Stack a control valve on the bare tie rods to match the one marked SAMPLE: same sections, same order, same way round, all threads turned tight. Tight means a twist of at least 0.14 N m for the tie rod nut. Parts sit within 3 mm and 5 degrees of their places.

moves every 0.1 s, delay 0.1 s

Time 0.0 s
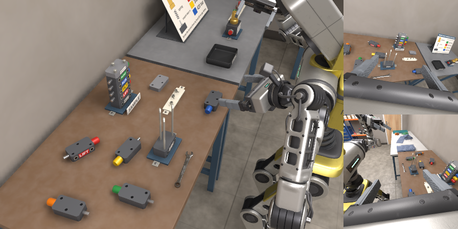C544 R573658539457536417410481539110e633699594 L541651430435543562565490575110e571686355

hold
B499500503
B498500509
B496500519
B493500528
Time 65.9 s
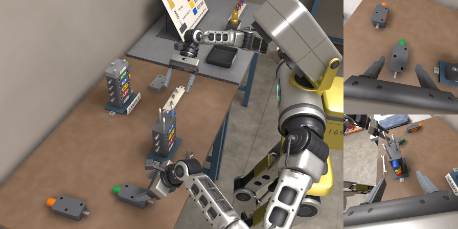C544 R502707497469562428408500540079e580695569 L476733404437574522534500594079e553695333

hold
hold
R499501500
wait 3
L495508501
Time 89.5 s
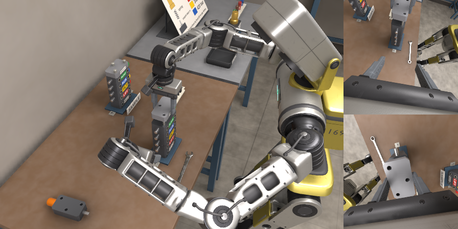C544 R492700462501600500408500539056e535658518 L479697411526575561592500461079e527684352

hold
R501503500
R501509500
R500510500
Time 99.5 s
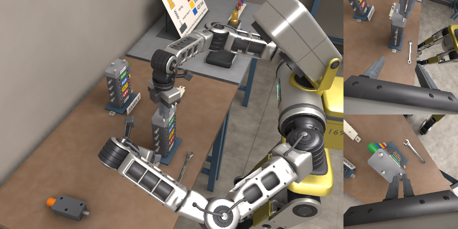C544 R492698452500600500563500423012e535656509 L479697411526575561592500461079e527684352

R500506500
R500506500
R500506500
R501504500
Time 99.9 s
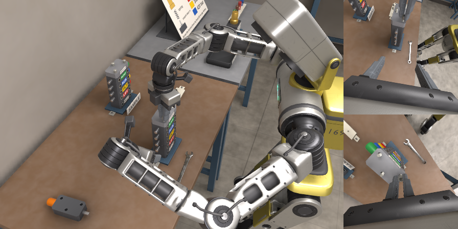C544 R492700452499600500563500423012e535657509 L479697411526575561592500461079e527684352

hold
R500500500500500500500
hold
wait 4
R501500500500524499500
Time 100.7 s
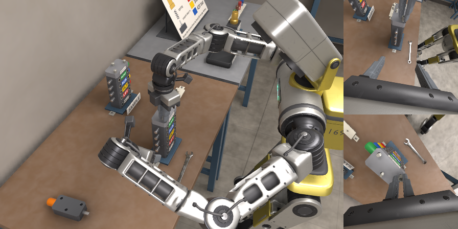C544 R492701452499600500563500423012e535657509 L479697411526575561592500461079e527684352

R501500500500548499500
R501500500500556500500
R501500500500556500500
R501500500500556499500
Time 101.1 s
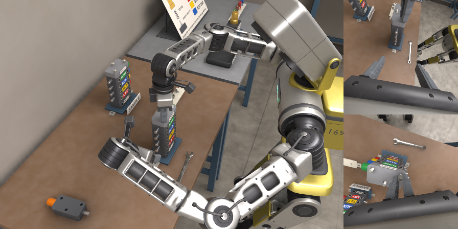C544 R492701452499600500500500400012e535656509 L479697411526575561592500461079e527684352

R501500500500557500500
R501500500500557500500
R501500500500557500500
R501500500500557500500
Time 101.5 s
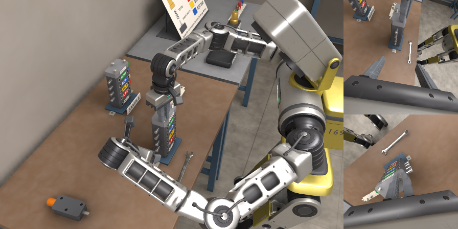C544 R492701452500600500423500436012e535655509 L479697411526575561592500461079e527684352

R501500500499556500500
R501500500499556500500
R501500500500557500500
R501500500500557500500
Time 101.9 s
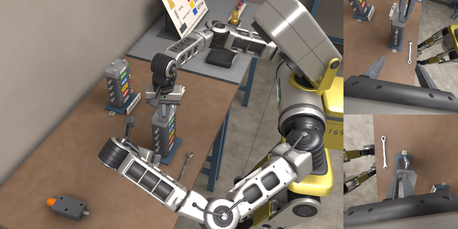C544 R492701452500600500401500517012e535654509 L479697411526575561592500461079e527684352

R501500500500557500500
R501500500500557500500
R501500500500556500500
R501500500500556500500e502492499
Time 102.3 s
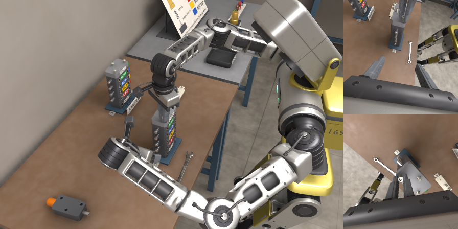C544 R492701452500600500450500586012e536652509 L479697411526575561592500461079e527684352

R501500500500557500500
R501500500500557500500
R501500500500557500500
R501500500500557500500
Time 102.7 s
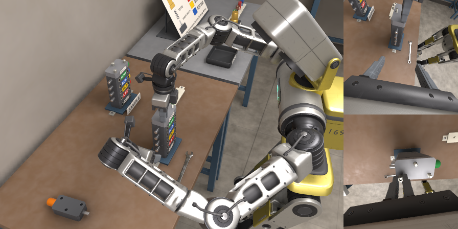C544 R492701452500600500534500594012e536649508 L479697411526575561592500461079e527684352

R501500500500556500500
R501500500500556500500
R501500501500557500500
R501500501500557500500
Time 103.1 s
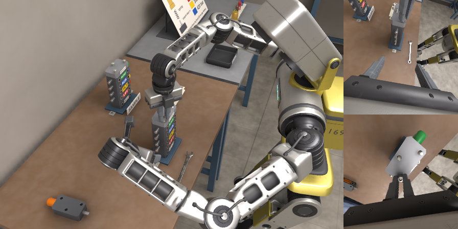C544 R492701452500600500594500535012e537647508 L479697411526575561592500461079e527684352

R501500501500553500500
R501500500500533500500
R501500500500511500500
hold
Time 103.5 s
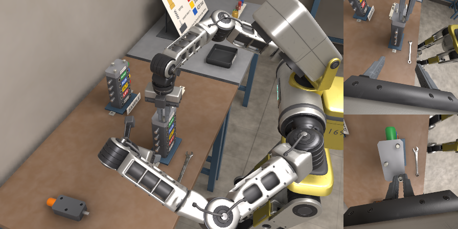C544 R492701452500600500597500474012e538644507 L479697411526575561592500461079e527684352

hold
R501500501500500500512
hold
hold
hold
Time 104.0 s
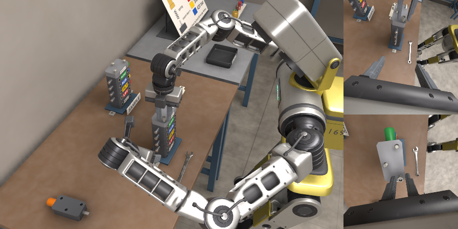C544 R492701452500600500596500473024e538644507 L479697411526575561592500461079e527684352

R499500500500486500500
R500500500500463500500
R500500500500447500500
R500500500500442500500
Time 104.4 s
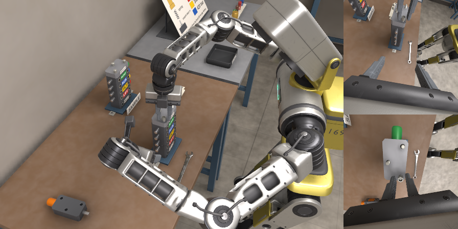C544 R492701452500600500600500500024e538645508 L479697411526575561592500461079e527684352

R500500500500442500500
R500500500500442500500
R500500500500442500500
R500501499500443500500
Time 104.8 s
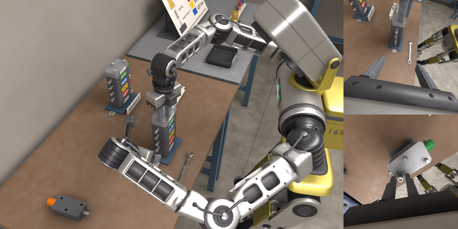C544 R492701452500600500563500578024e537648509 L479697411526575561592500461079e527684352

R500500500500443500500
R500500500500442500500
R500500500500442500500
R500500500500442500500
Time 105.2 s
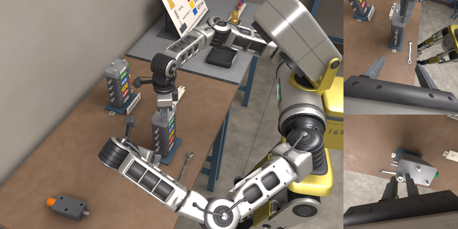C544 R492701452500600500480500598024e536651509 L479697411526575561592500461079e527684352

R500500500500442500500
R500500500500442500500
R500500500500442500500
R500500499500442500500
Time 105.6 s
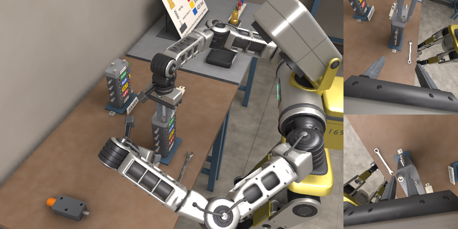C544 R492701452500600500411500546024e535653509 L479697411526575561592500461079e527684352

R500500499500442500500
R500500500500443500500
R500500500500443500500
R500500501500442500500
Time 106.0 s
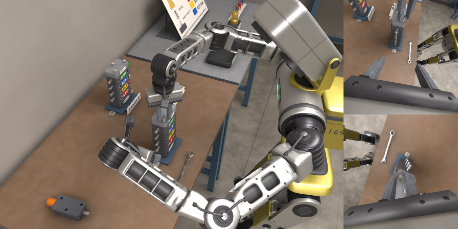C544 R492701452500600500408500460024e535655509 L479697411526575561592500461079e527684352

R500500500500442500500
R500500500500442500500
R500500500500448500500
R500500500500457500500
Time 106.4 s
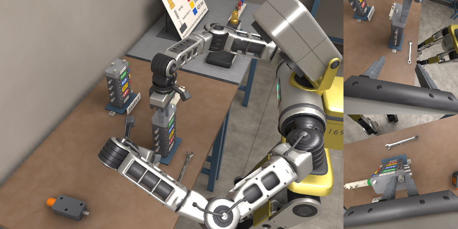C544 R492701452500600500473500404024e535657509 L479697411526575561592500461079e527684352

R500500500500469500500
R500500500500480500500
R500500500500489500476
hold
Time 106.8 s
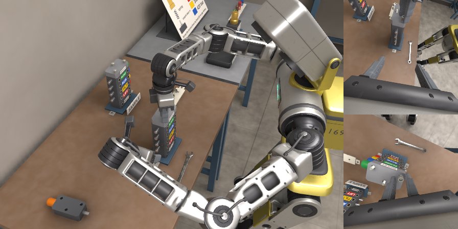C544 R492701452500600500523500403024e534657509 L479697411526575561592500461079e527684352

hold
hold
R500500500500513500500
R500500500500536500500
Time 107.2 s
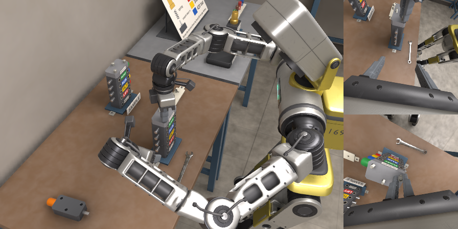C544 R492701452500600500526500403012e534657509 L479697411526575561592500461079e527684352

R500500500500552500500
R500500500500556500500e501493499
R500500500500557500500
R500500501500557500500
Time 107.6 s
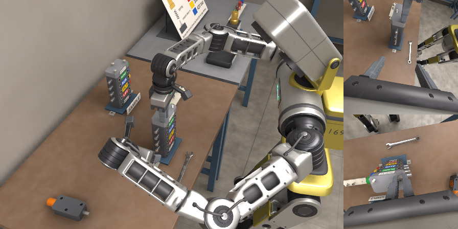C544 R492701452500600500459500409012e535656509 L479697411526575561592500461079e527684352

R500500501500557500500
R500500501500557500500
R501500501500557500500
R501500501500557500500
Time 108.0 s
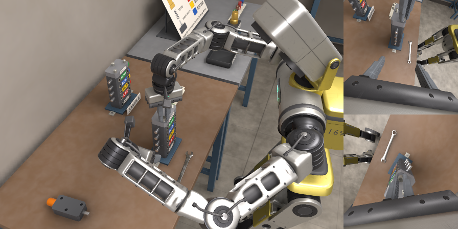C544 R492701451500600500404500474012e535654509 L479697411526575561592500461079e527684352

R501500501500557500500
R501500501500557500500
R501500501500556500500
R501500501500556499500
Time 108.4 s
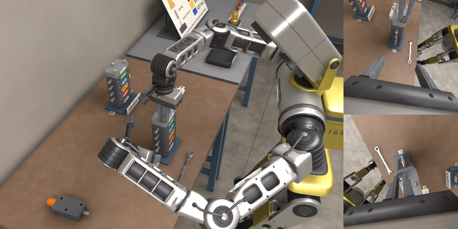C544 R492701451499600500418500557012e536653509 L479697411526575561592500461079e527684352

R502500501500557499500
R502500501500557500500
R502500501500557500500
R502500500500557500500
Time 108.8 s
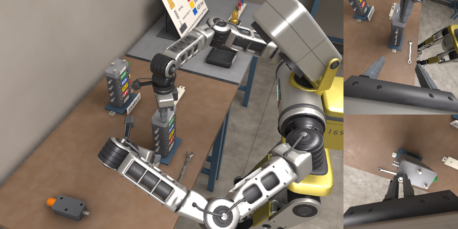C544 R492701452500600500491500600012e536651509 L479697411526575561592500461079e527684352

R502500500500557499500
R502501500500556499500
R502501500500556500500e502491498
R502501500500557500500
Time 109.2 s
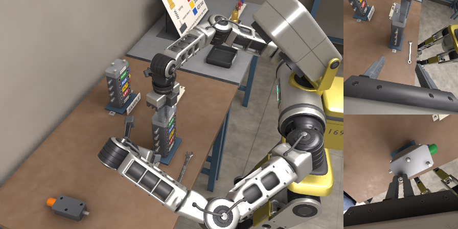C544 R492701452500600500570500571012e537648508 L479697411526575561592500461079e527684352

R501501500500557499500
R501500500500556499500
R501500500500543500500
R501500500500521500500
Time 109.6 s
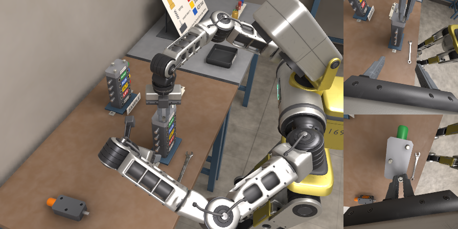C544 R492701452500600500600500492012e538645507 L480697411526575561592500461079e527684352

hold
hold
R501500500500500500512
hold
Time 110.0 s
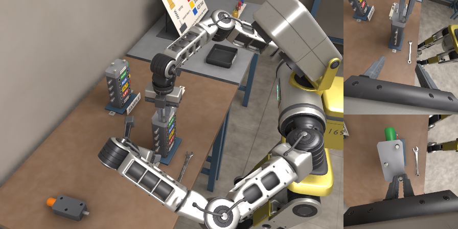C544 R492701452500600500596500474012e538644507 L479697411526575561592500461079e527684352

R500500500
hold
R500500500500495500500
R500500500500475500500
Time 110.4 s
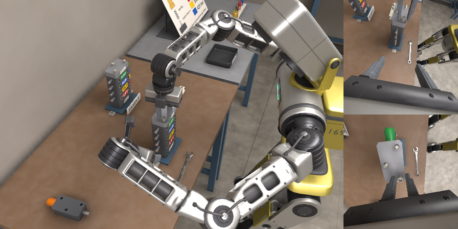C544 R492701452500600500596500473024e538644507 L479697411526575561592500461079e527684352

R500500500500453500500
R500500500500444500500
R500500500500443500500
R500501500500442500500
